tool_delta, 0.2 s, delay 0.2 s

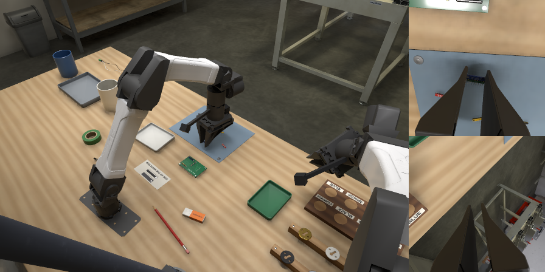R 253 551 496, -13 67 73, -51 -68 52, 12. L -24 671 691, -5 100 -3, -62 0 79, 22. Camera 700, -2 68 73, 100 3 0

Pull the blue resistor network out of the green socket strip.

R538565550483515493500 L526514432506494518497
